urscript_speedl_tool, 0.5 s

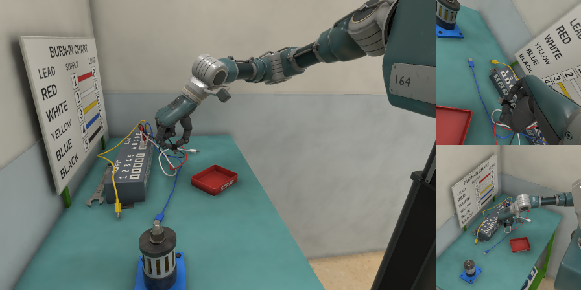R -112 268 610, -7 99 13, -84 1 -54, 4, tips 20 32 108, 19 56 111, 6 45 62, -10 43 56, -22 42 51. Base. Camera 1194, 2 39 92, 100 -4 0

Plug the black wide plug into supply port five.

speedl(in_tool([0.123, -0.064, 0.019, -0.03, 0.53, -0.42]), a=5)
rq_move(255)
set_thumb([-0.002, 0.000, 0.000])
set_index([0.000, 0.000, 0.000])
set_middle([0.000, 0.000, 0.000])
set_ring([0.000, 0.000, 0.000])
set_little([0.000, 0.000, 0.000])
set_base([0.000, 0.000, 0.000])
